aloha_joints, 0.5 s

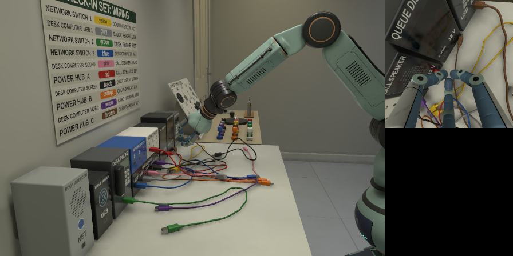R joints 5 20 98 -52 15 -135, 641 -112 75, 61 -27 -74, -78 -5 -63, 7, tips 0 -11 146, 10 6 146, -10 6 146. Torso joints 115. Base. Camera 393 1000 381, 18 -96 -22, -98 -19 -1
[0.090, 0.357, 1.704, -0.907, 0.259, -2.355, 0.05, 0.000, -0.011, 0.146, 0.010, 0.006, 0.146, -0.010, 0.006, 0.146, 0.115, 0.000, 0.000, 0.000]

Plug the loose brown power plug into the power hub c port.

[0.280, 0.405, 1.726, -1.423, -0.210, -1.988, 0.04, 0.000, -0.012, 0.146, 0.009, 0.005, 0.146, -0.010, 0.005, 0.146, 0.115, 0.000, 0.000, 0.000]
